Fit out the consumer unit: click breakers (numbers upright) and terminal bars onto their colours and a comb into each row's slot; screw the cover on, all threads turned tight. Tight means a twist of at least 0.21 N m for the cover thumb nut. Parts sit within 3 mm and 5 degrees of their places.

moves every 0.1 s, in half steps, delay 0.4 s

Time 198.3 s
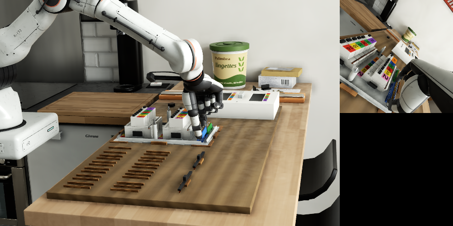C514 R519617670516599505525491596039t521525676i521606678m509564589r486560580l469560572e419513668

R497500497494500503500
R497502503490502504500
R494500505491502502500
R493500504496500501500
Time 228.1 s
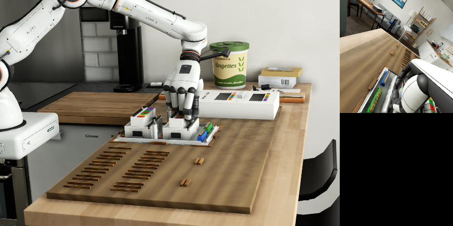C514 R512615682500600499469499405004t524547655i526580658m509564589r486561579l469560572e423513702

Rt500497500i499505500m500497510r500498505l500498504
Rt500499500m500498512r500497510l501497508
Rm500500509l501499504
R499486499m500500503r500500505
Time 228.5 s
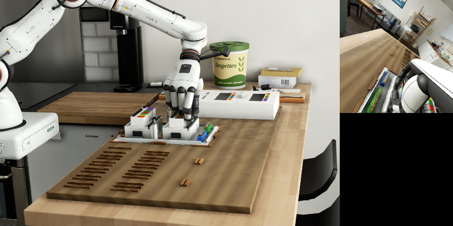C514 R512615682500600499469499405008t524545655i526583657m509564589r486561579l469560572e423513702

R499464499m500500503r500500503l500500502
R499448499m500500503r500500503
R497448500t500502500r500500503l500500502
R499464499r500500502l501500502
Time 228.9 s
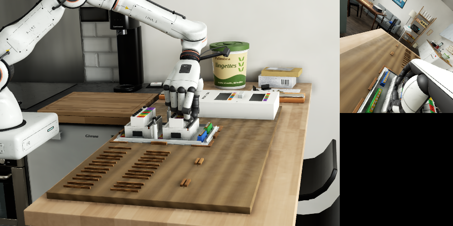C514 R512615682500600499469499405011t524543655i525588657m509562602r486557589l469557580e423513702

R499484499t500502500l501500502
hold
Rl500499502
hold
